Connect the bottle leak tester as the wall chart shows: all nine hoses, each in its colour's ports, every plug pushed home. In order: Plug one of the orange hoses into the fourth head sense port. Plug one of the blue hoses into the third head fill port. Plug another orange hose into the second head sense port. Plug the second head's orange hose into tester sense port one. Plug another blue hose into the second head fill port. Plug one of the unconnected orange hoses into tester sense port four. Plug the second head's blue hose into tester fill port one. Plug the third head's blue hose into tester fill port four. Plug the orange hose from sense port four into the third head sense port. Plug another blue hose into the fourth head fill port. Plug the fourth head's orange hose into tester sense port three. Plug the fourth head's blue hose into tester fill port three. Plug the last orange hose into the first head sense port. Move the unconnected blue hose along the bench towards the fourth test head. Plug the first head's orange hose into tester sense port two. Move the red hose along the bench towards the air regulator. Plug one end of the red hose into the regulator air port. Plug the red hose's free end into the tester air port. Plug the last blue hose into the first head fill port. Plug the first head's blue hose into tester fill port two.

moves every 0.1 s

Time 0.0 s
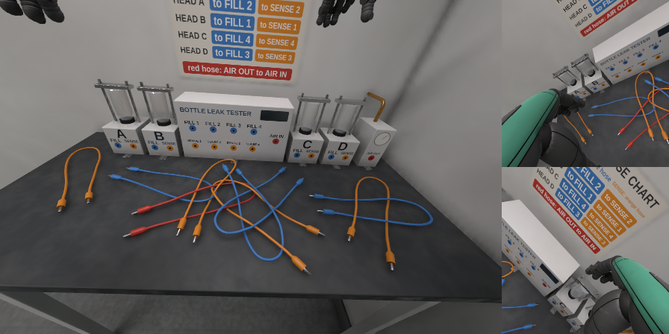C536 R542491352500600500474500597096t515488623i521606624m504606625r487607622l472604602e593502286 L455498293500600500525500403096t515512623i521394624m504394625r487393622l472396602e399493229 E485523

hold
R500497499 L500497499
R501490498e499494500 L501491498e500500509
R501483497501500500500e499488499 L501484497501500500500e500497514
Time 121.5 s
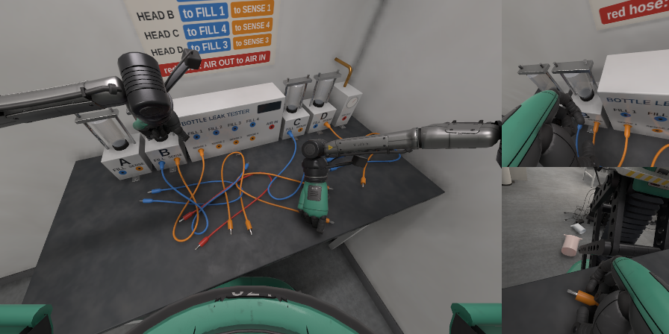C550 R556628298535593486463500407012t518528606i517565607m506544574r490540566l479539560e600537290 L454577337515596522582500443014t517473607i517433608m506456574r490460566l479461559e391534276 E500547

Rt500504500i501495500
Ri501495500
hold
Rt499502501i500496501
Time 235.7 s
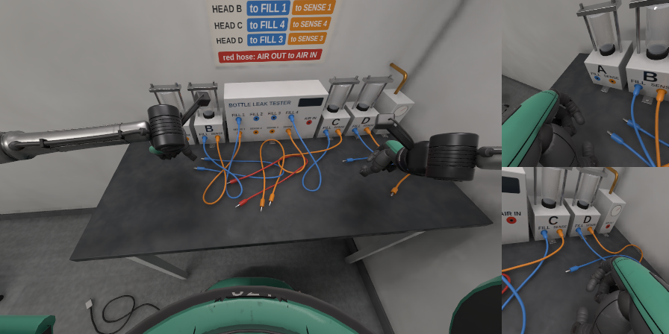C550 R583597325477595521566500575013t518527606i517567607m506544574r490540566l479539559e624505242 L455595337514597521582500443014t517473607i517433608m506456574r490460566l479461559e391541276 E500547

R501498501500500499500
R505497503500500497500e502503499
R512497507500500496500e503506497
R518496510499500495500e504508496
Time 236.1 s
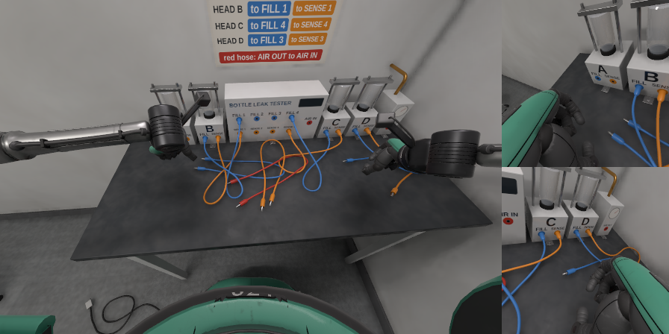C550 R586596327480596521566498575013t518527606i517567607m506544574r490540566l479539559e625506242 L455595338515597521582500443014t517473607i517433608m506456574r490460566l479461559e392541277 E500547

R523496512498499494500e505510495
R526493513498499493500e506512494
R530494512497500492500e506513495
R534493511496500491500e506516495
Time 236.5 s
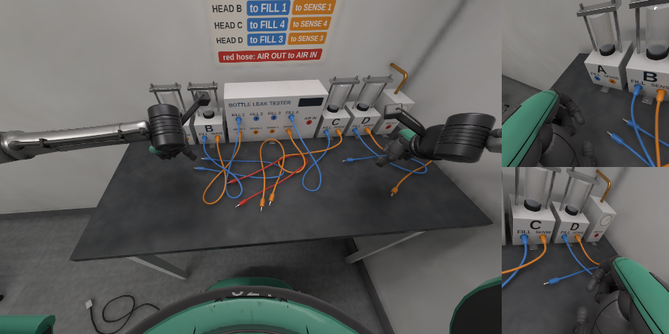C550 R595594332488598518565495576013t518527606i517567607m506544574r490540566l479539559e627511240 L455595337514597521582500443014t517473607i517433608m506456574r490460566l479461559e392541277 E500547

R538494510494499491500e507519493
R540496508492498492500e507522493
R541498506490497493500e506523495
R541499503489496494500e505524497
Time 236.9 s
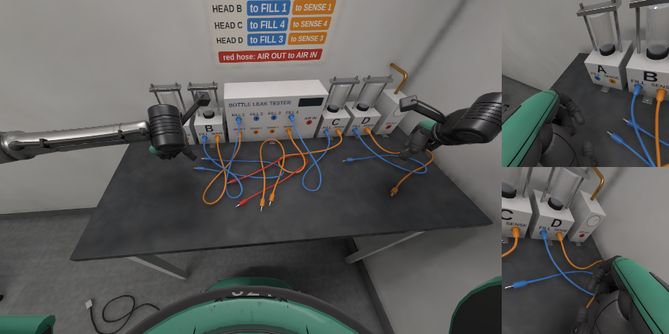C550 R614592335500600505562496579013t518527606i517567607m506544574r490540566l479539559e630519237 L455595337514597521582500443014t517473607i517433608m506456574r490460566l479461559e392541277 E500547

R539501500487495496500e505525496
R537504496486493498500e504528497
R534508493486491501500
R530510491486488503500e501526502
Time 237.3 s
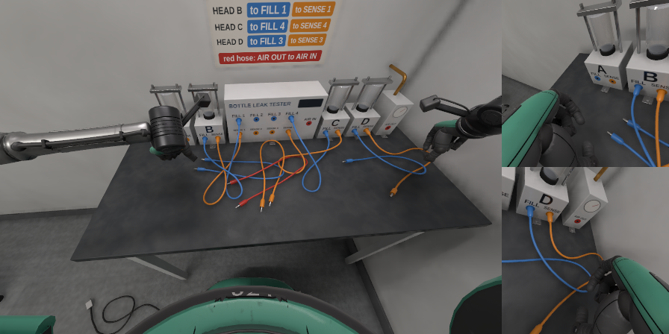C550 R630595334502599485553511584013t518527606i517567607m506544574r490540566l479539559e631531236 L455596338515597521582500443014t517473607i517433608m506456574r490460566l479461559e392541277 E500547

R525513490486486505500e500531502
R519515490487483508500e498532504
R514516491489481510500e497528507
R509515491492479512500e496525508
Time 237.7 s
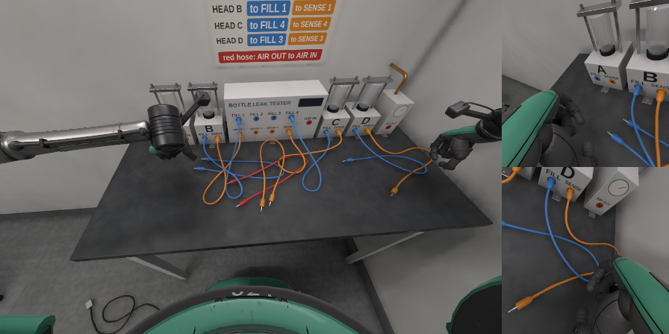C550 R639600329497594467529532590013t518527606i517567607m506544574r490540566l479539559e631543238 L455595338514597522582501443014t517473607i517433608m506456574r490460566l479461559e392541276 E500547

R504521490494478513500e494529507
R500518493497477514500
R496519495499477515500
R493518496502477515500
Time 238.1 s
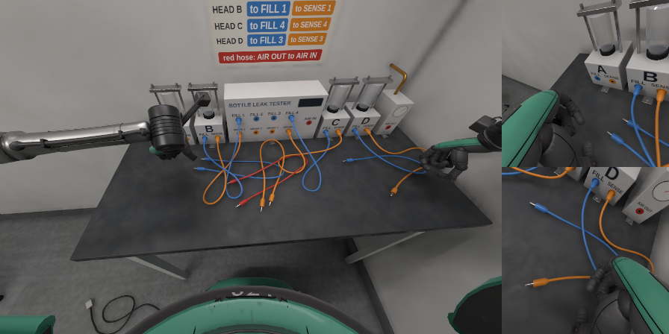C550 R638609325489591460490539591013t518527606i517567607m506544574r490540566l479539559e628555242 L455596338514597521582500443014t517473607i517433608m506456574r490460566l479461559e392541277 E500547

R491516498505478514500
R489515499507479514500
R488514501508481513500
R488512501509483512500
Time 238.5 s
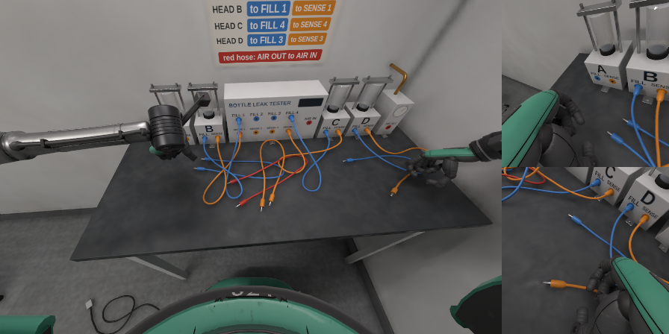C550 R634615325482591464455525586013t518527606i517567607m506544574r490540566l479539559e624562246 L455596338514597521582500443014t517473607i517433608m506456574r490460566l479461559e392541277 E500547

R488510502509485510500
R489509502508487509500
R490507502507490508500
R492506502506492506500
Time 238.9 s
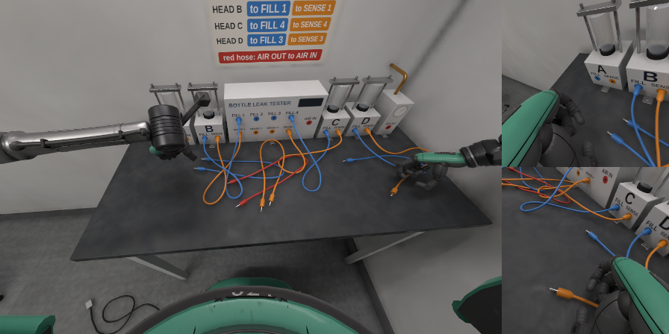C550 R628619326475592471437507577013t518527606i517567607m506544574r490540566l479539559e621566250 L455596338514597521582500443014t517473607i517433608m506456574r490460566l479461559e392541277 E500547

R494504502505494504500
R496502501503497502500
R499500500501499501500
hold
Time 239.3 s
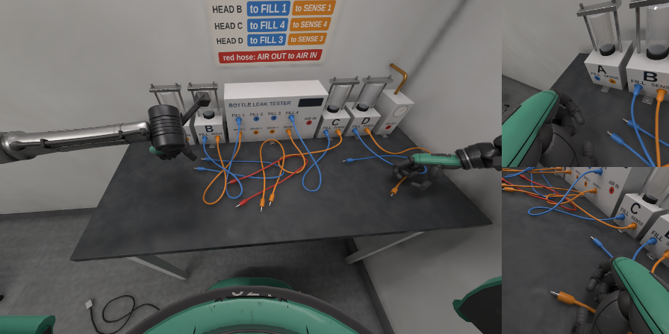C550 R627620327473593474432500574013t518527606i517567607m506544574r490540566l479539559e620568251 L455596338514597521582500443014t517473607i517433608m506456574r490460566l479461559e392541277 E500547

hold
R493503496500500500500
R488507492
R488510491
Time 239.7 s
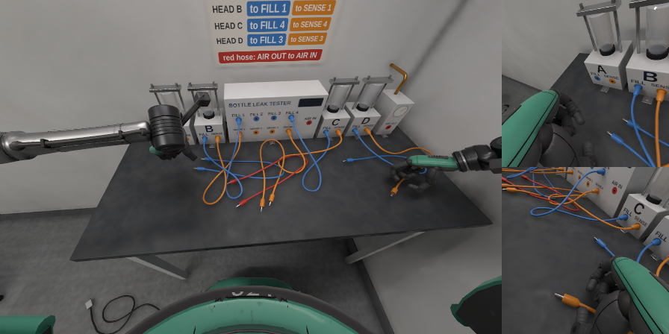C550 R624622325473593474432500574013t518527606i517567607m506544574r490540566l479539559e620569248 L455596338514597521582500443014t517473607i517433608m506456574r490460566l479461559e392541277 E500547

R491512493501499500500
R494513496
R496513498
R497512498
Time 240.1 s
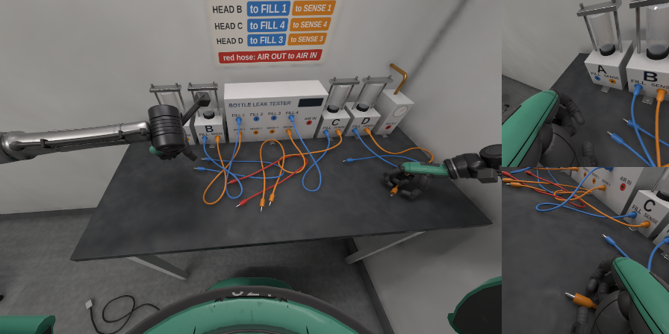C550 R621627323473593475432500573013t518527606i517567607m506544574r490540566l479539559e620571245 L455596338514597521582500443014t517473607i517433608m506456574r490460566l479461559e392541277 E500547

R498510498
R499505499
hold
Rt499499501i500500501
Rt499502501i500498501
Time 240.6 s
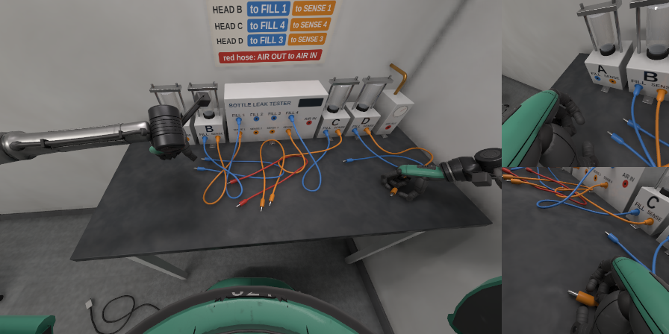C550 R621629323473593475432500573013t518527606i517567607m506544574r490540566l479539559e619572246 L455596338514597521582500443014t517473607i517433608m506456574r490460566l479461559e392541277 E500547

Rt500504501i501496501
Ri501495500
Rt500504500i501495500
Ri500495500
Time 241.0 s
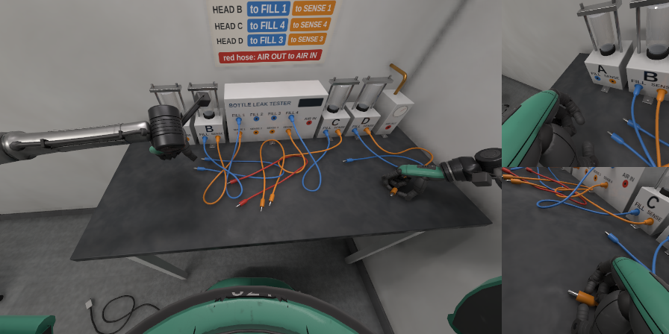C550 R621629323473593475432500573007t518531606i518562608m506544574r490540566l479539559e619572246 L455596338514597521582500443014t517473607i517433608m506456574r490460566l479461559e392541277 E500547

Ri500495500
Rt499502500i500495500
Rt500502499i501497499
Rt501512494i502490493m500500497r500500498l500500498
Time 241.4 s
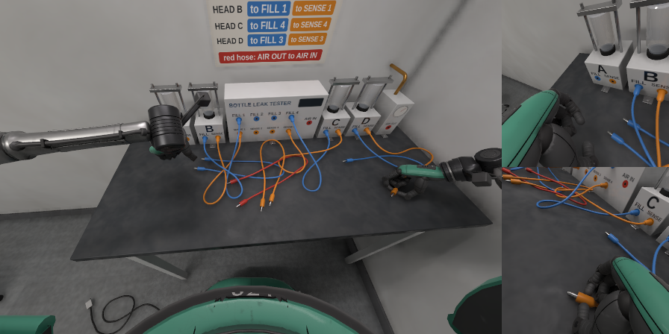C550 R621629323473593475432499573003t518533606i519558607m507544574r490540566l479539559e619572245 L455596338515597521582500443014t517473607i517433608m506456574r490460566l479461559e392541277 E500547

Rt502520489i504483488r500500497l501500497
Rt502521488i504481487m500500497
Rt502522488i504480488m500500497r500500497l501501497
Rm500500497r500500497
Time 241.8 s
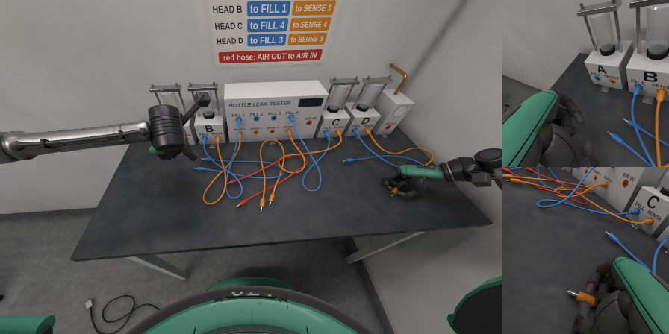C550 R621630323473593475432499573001t518535605i519557607m507544569r490540562l479540555e619572245 L455596338514597521582500443014t517473607i517433608m506456574r490460566l479461559e392541277 E500547

Ri504480487m500500497r500500497l500500498
Rt502521487m500500497r500500497l500500498
hold
Rm500500497r500501497l500501498e498504501
Re495508502
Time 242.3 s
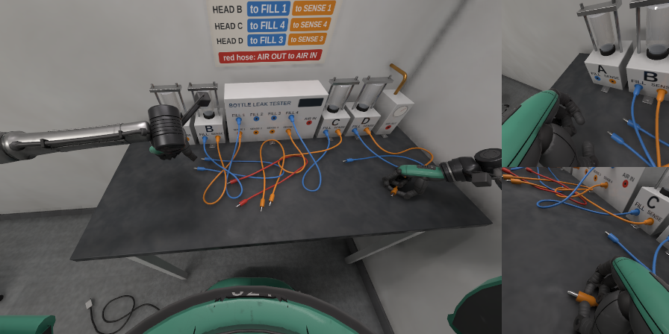C550 R621629323473593475432499573000t518535605i519557607m507544566r491540558l479540553e619572245 L455595338514597521582500443014t517473607i517433608m506456574r490460566l479461559e392541277 E500547

R500501500e493510502
R501495498m500501498r499501499l500501499e497505499
R502487495
R507479489t503518489i504482488r499501499l500501499
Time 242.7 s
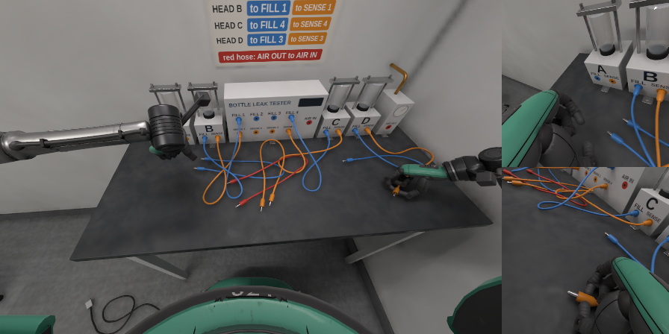C550 R621628322473593475432500573001t518535606i519557607m507545563r490541557l478541551e618574244 L455595337514597521582500443014t517473607i517433608m506456574r490460566l479461559e392541277 E500547

R512476481t502514492i503486492m500501498r500501498l500501499
R516474473502502498500t501510495i502490495
R519471469504505496500t501512494i502488494r500502499
R517462471506510494500t501514492i503485491m500500501r500501500
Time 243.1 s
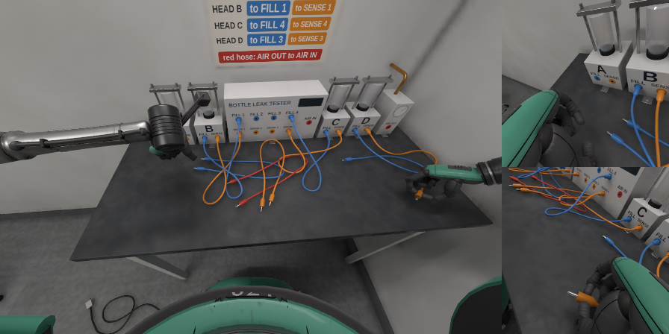C550 R628616312475595479435499576002t518535606i520557608m507546561r490543555l478542550e623570231 L455595338515597521582500443014t517473607i517433608m506456574r490460566l479461559e392541277 E500547

R513452476507514492500t502517490i502483488
R509446483507517492500t503519489i502481487
R506443488508519493500t503521487i503480485
R503443493508521494500t503522486i504479485
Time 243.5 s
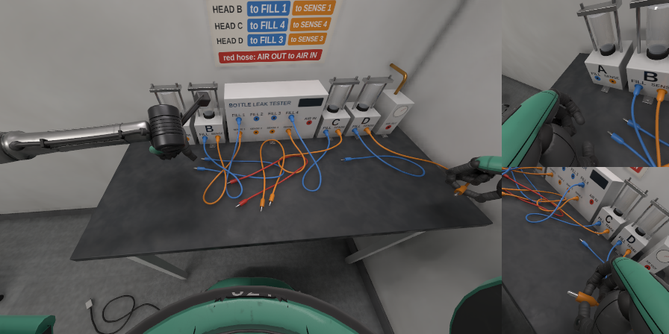C550 R633594305484599496455496589001t518535606i519557608m507546562r490543555l478542550e620571215 L455595338515597521582500443014t517473607i517433608m506456574r490460566l479461559e392541277 E500547

R500444497509521495500l500500501
R492446506509522498500
R484451516510522501500
R475463526510522504500
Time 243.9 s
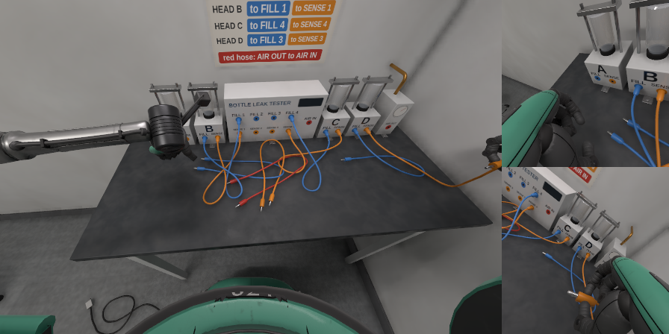C550 R630571308489599513485485598001t518535606i519557608m507546562r490543555l478542551e618573213 L455595338514597521582500443014t517473607i517433608m506456574r490460566l479461559e392541277 E500547

R469476534510522508500
R465489539508522511500
R463498541506522514500
R461505540505522516500
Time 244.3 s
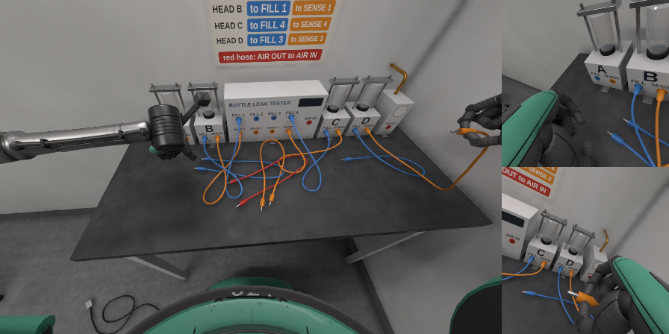C550 R618565322484595527516475596001t518535606i519557608m507546562r490543555l478542551e620573217 L455595338514597521582500443014t517473607i517433608m506456574r490460566l479461559e392541277 E500547

R460509537503522517500
R457514534500522517500
R456518531498522517500e514477528
R459519525498520516500e513474529
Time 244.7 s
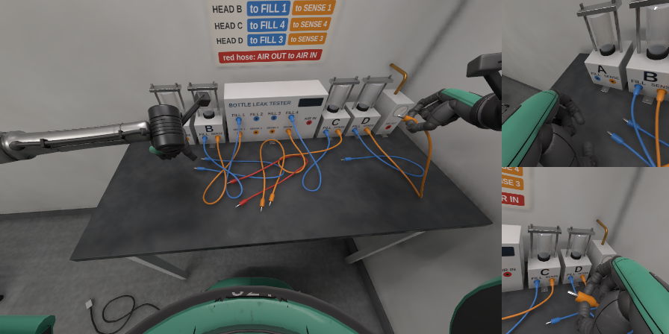C550 R597570339471588537555484582001t518535606i519557608m507546562r490543555l478542551e624566227 L455595338514597521582501443014t517473607i517433608m506456574r490460566l479461559e392541277 E500547

R464519518497518514500e510475529
R467520514495517512500e504482534
R470520512494517511500e495500537
R470521510494516511500e484523536
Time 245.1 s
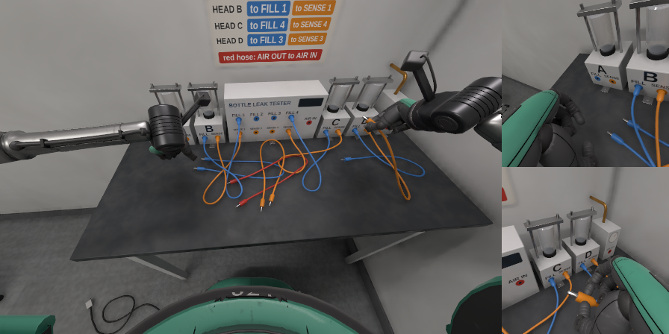C550 R582578346465585540576501565001t518535606i519557608m507546562r490543555l478542551e626560242 L455595338514597521582501443014t517473607i517433608m506456574r490460566l479461559e392541277 E500547

R465524509493516511500e473537538
R459528509492518511500t504520487i504481486
R454531508491519511500t503516490i503484489l501500500
R453533507490519509500t503514492i503486491
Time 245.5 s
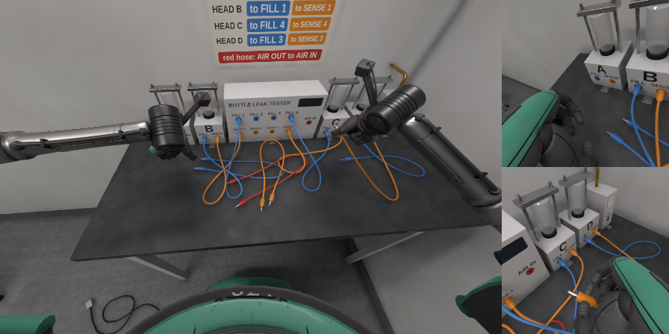C550 R565590350461583540588521542001t518535606i519557608m507546562r490543555l478542551e611576258 L455595338514597521582501443014t517473607i517433608m506456574r490460566l479461559e392541277 E500547

R453533508490518507500t502510495i502489494l500500499
R453533508490517506500t501509495i502490494
R455533509491515504500e454513527
R457532511493512502500l501499501e457508523
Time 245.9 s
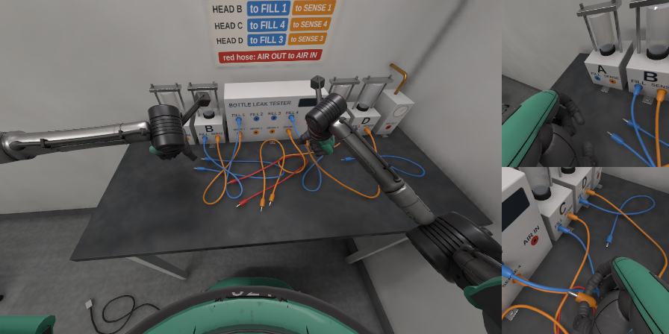C550 R545604353464585537593533515002t519535606i518557608m507546562r490543555l477542550e591585272 L455595338514597521582500443014t517473607i517433608m506456574r490460566l479461559e392541277 E500547

R460530513494507501500t501511495i502489493e460505519
R465527516496503501500t502513493i503487491e465502516
R472523519498501500500t502515492i503485490e471498514
R479518521t502518490i504483489
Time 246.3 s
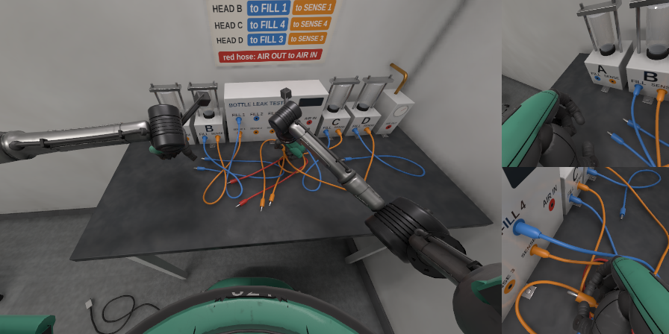C550 R530616360466588534594534506002t519535606i519557607m507546562r490543555l478542551e575586279 L455595337514597521582500443014t517473607i517433608m506456574r490460566l479461559e392541277 E500547

R485511522t502520488i504481487
R492506521t503522487i505479485
R496502516
R499500508
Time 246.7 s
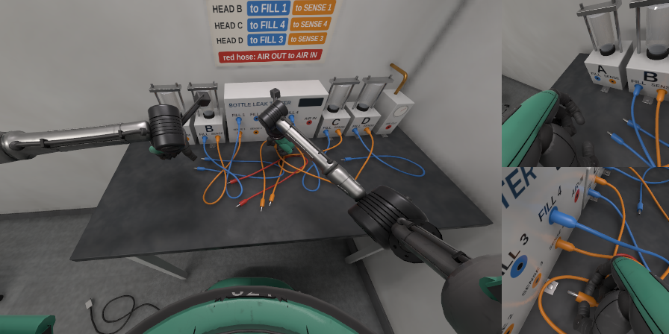C550 R525620369466588533594534506001t519535606i519557607m507546562r490543555l478542551e568583284 L455595337514597521582500443014t517473607i517433608m506456574r490460566l479461559e392541277 E500547

Rt503520487i505481486
Rt502516491i503484490l500501499
Rt502512494i503488493m500500499r500501499
Rt501509495i502490494
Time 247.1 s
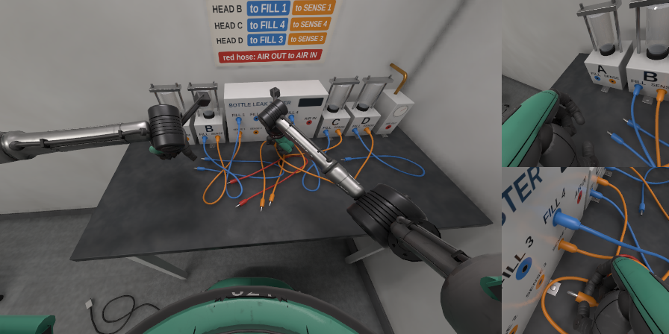C550 R525619369466588534594534506002t519535606i518557608m507546562r490544555l478542550e568583284 L455595338514597521582500443014t517473607i517433608m506456574r490460566l479461559e392541277 E500547

hold
Rm500500501r500500501
hold
hold
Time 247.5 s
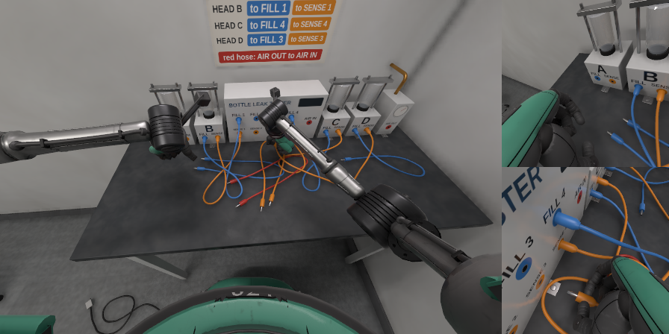C550 R525619369466588534594534506002t519535606i519557608m507546562r490544555l478543550e568583284 L455595338514597521582500443014t517473607i517433608m506456574r490460566l479461559e392541277 E500547

R499499507498499500500
R499497514495499500500
R498496516494498500500
R498497515494498499500t501510495i502488493r499499500l501499501
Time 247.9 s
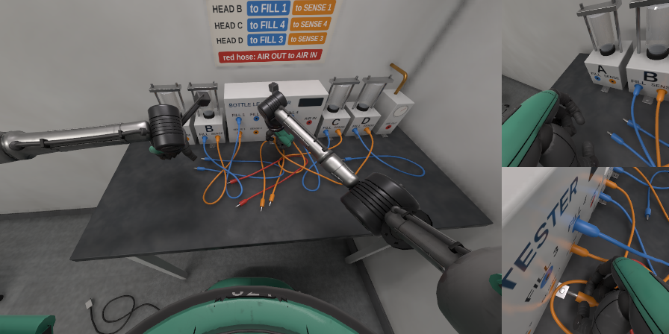C550 R524619374465590527594534506002t519535606i519557608m507546562r490544556l478542550e564578288 L455595337514597521582500443014t517473607i517433608m506456574r490460566l479461559e392541277 E500547

R498498512t501509496i502490494
R499498510t501510495i502488493
R500499508i501489493
R500499507
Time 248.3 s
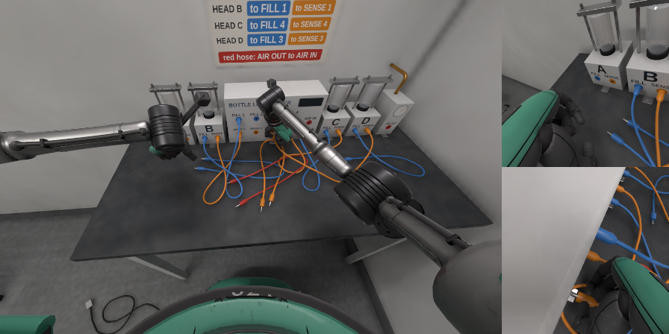C550 R524618379466591525594534506002t518534606i518557608m507546562r489543556l478542551e559574291 L455595338514597521582500443014t517473607i517433608m506456574r490460566l479461559e392541277 E500547

R500499506t501509496i502490494
R500500505
R499499504t502511495i502489493
Rt503513493i503486491
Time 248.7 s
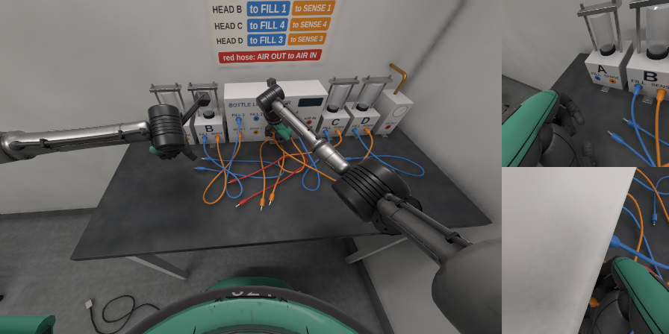C550 R524618380466591525594534506002t517535606i518557608m507546562r489543556l478542551e558573292 L455595338514597521582501443014t517473607i517433608m506456574r490460566l479461559e392541277 E500547

R499500504t504515492i504484490
Rt504517490i504483488
Rt504520489i504481487
R500500503t505522487i505479485
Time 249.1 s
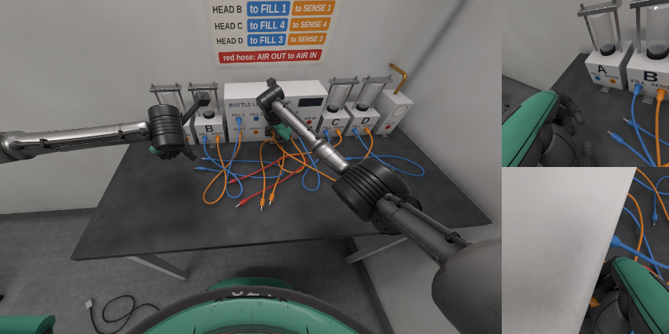C550 R524618380466591525594534506002t517535605i519557607m507546562r489543556l478542551e558573293 L455595338514597521582501443014t517473607i517433608m506456574r490460566l479461559e392541277 E500547

R500500500
R500500496
R500500492
R501501488t502519489i504482487
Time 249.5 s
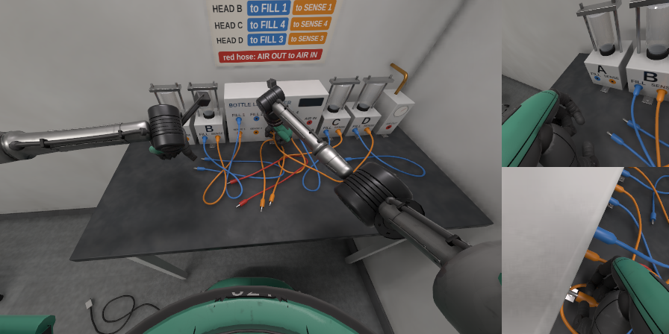C550 R524618377466591525594534506001t519535606i519557607m507546562r489543556l478542551e560574291 L455595337514597521582500443014t517473607i517433608m506456574r490460566l479461559e392541276 E500547

R501500488501500501500t502514492i503485491m500500499r500501499l500501499
R501500489502500501500t501510495i502489494r500501498
R501501490505500500500t502509495i502490494r500501499e513509492
R500503491507500500500e514511491
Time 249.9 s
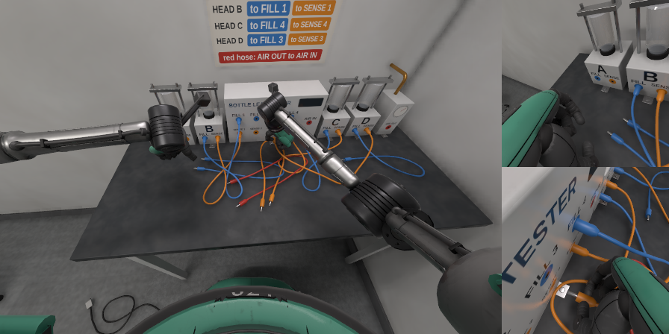C550 R524619373465589530594534508002t519534606i519557608m507546561r490544555l478542550e564579288 L455595338514597521582500443014t517473607i517433608m506456574r490460566l479461559e392541277 E500547

R500502494505500501500t501510495i502489493m500500501r500500501l500500501
Ri501490494
hold
hold
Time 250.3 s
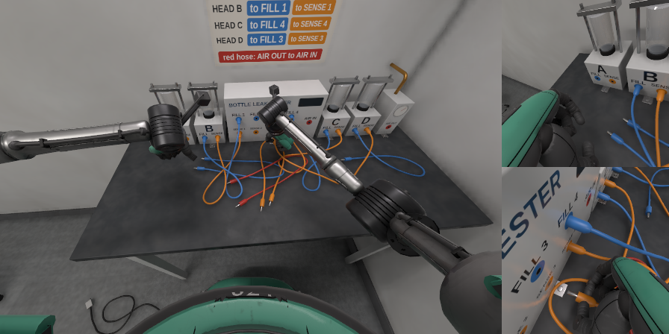C550 R524619372464587533593535509002t519534606i519557608m507546562r490544556l477543551e567581285 L455595337514597521582500443014t517473607i517433608m506456574r490460566l479461559e392541277 E500547

hold
hold
hold
hold
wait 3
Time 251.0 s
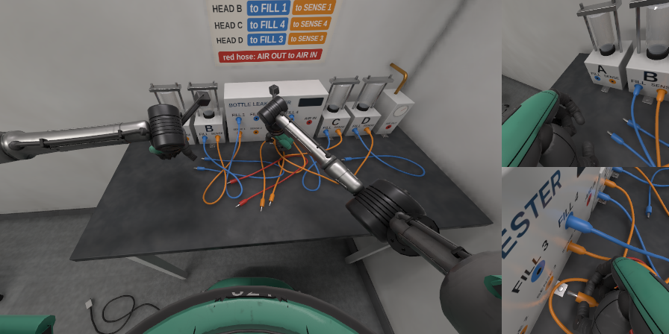C550 R524619372464588533593535509002t519534606i519557608m507546562r490544556l477543551e567581286 L455595337514597521582500443014t517473607i517433608m506456574r490460566l479461559e392541277 E500547

R500498507498501500500
R500497513496501500500
R499497514496501500500t501511495i502489493l501499500
R499498511497501499500t501509496i502490494
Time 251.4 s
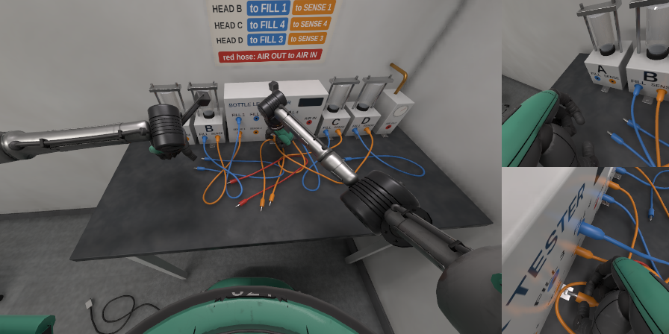C550 R524618376465589529593535506002t519534606i519557608m507546562r490544556l478542551e563577289 L455595337514597521582500443014t517473607i517433608m506456574r490460566l479461559e392541277 E500547

R499498509
R499498507500500500500
R500499506
R500499506
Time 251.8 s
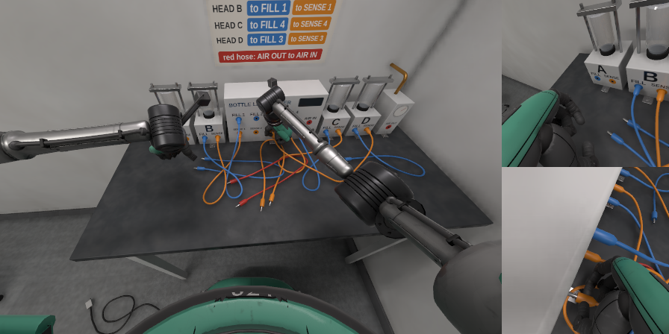C550 R524618380465589528594535506002t518534606i520557608m507546562r490544556l478542551e560574291 L455595337514597521582500443014t517473607i517433608m506456574r490460566l479461559e392541277 E500547

hold
Rt502512494i501487492
R499500501t503514492i502485490
Rt503517490i502483488
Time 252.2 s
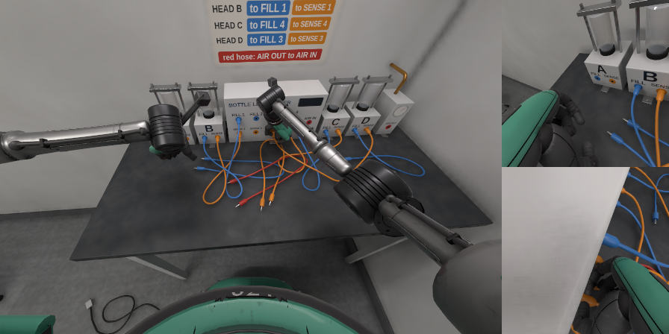C550 R524618380465589528594535506002t518534606i520557608m507546562r490544556l478542551e559573292 L455595338514597521582500443014t517473607i517433608m506456574r490460566l479461559e392541277 E500547

Rt503520488i503481486
R500500502t504522487i505479485
R500500504
R499499506
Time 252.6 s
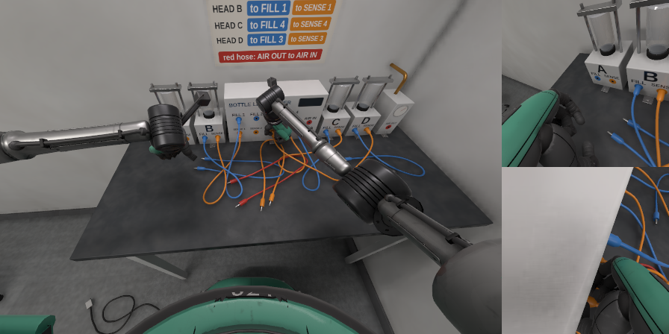C550 R524618381465589528594535506002t518535606i519557607m507546562r490544556l478542551e559573292 L455595338514597521582500443014t517473607i517433608m506456574r490460566l479461559e392541277 E500547

R499499508
R499500507
R498499508
R498499508
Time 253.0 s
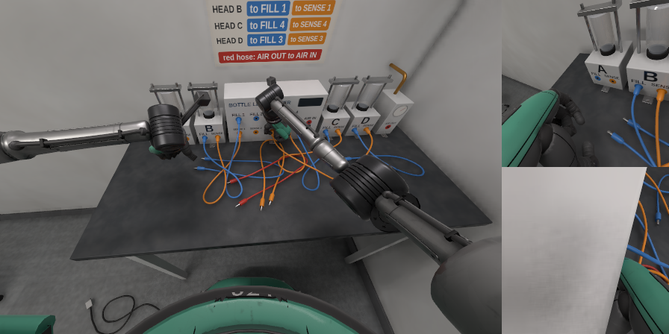C550 R523618383465590528594535505001t518535606i519557607m507546562r490544556l478542551e556571294 L455595338514597522582501443014t517473607i517433608m506456574r490460566l479461559e392541277 E500547

R498498509
R498499508
R497500506
R498500506t503521486i505479485
